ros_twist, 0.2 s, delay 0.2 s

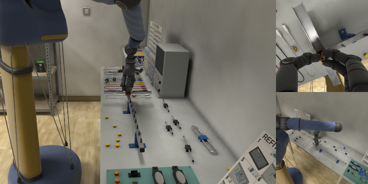R 375 -538 103, -1 0 -100, -90 -43 0, 4, tips 0 -15 158, 15 9 160, -15 13 160. Base. Camera -605 -1659 676, 64 68 -37, 74 -67 6

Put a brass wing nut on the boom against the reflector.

twist: {linear: {x: 0.001, y: 0.001, z: -0.012}, angular: {x: 0.00, y: 0.00, z: 0.00}}
gripper: {position: 0.000}
thumb: {thumb_x: 0.000, thumb_y: 0.000, thumb_z: 0.000}
index: {index_x: 0.000, index_y: 0.000, index_z: 0.000}
middle: {middle_x: 0.000, middle_y: 0.000, middle_z: 0.000}
cmd_vel: {linear: {x: 0.000, y: 0.000}, angular: {z: 0.00}}
